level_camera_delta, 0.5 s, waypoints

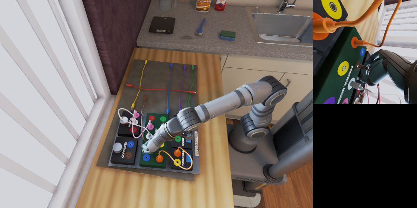R -43 663 316, -47 77 43, -61 7 -79, 0, tips 12 29 89, 16 47 91, 5 37 53. Base. Camera 1623, 0 79 61, 100 1 0

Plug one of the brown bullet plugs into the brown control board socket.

R501513501500500499500t506520488i504481486m500500500 B500500500
